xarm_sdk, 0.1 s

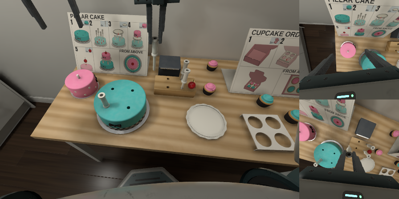R 585 -64 283, 0 -1 -100, 0 -100 1, 25. L 683 288 304, 0 0 -100, 0 -100 0, 128. Camera 129 -5 540, 58 -5 -81, -8 -100 0
right.set_servo_cartesian([585.0, -64.0, 283.0, 179.6, -0.1, -0.1])
right.set_gripper_position(163)
left.set_servo_cartesian([683.2, 288.1, 304.5, 180.0, 0.2, 0.0])
left.set_gripper_position(850)

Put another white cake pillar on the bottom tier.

right.set_servo_cartesian([560.6, 2.1, 283.1, 179.9, 0.0, 0.0])
right.set_gripper_position(99)
left.set_servo_cartesian([683.2, 288.0, 304.6, 180.0, 0.1, 0.0])
